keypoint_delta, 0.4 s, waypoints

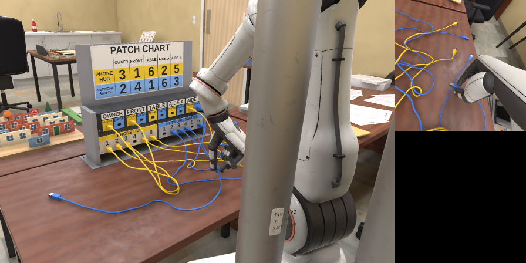R 79 448 868, -31 94 14, 94 28 17, 0, tips 21 54 176, 22 83 177, 9 64 89, -14 61 79, -31 60 72. Base. Camera 508, 1 36 93, 100 -2 0

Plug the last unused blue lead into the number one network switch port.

R558514514442460520437472513t503521492i504479492m500500500r499500500l501499500 B500500500
